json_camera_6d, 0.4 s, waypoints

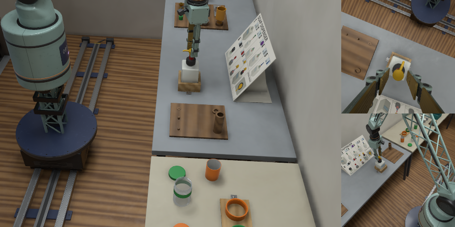R 104 -309 1784, -4 73 68, -21 -67 71, 56. Camera 1946, 4 -73 -68
{"arm": {"position": [0.104, -0.309, 1.784], "rotation": [-0.976, 0.117, -0.185, -0.215, -0.672, 0.708], "gripper": 0.056}}

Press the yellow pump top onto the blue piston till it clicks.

{"arm": {"position": [0.087, -0.368, 1.734], "rotation": [-0.976, 0.118, -0.184, -0.215, -0.672, 0.708], "gripper": 0.080}}
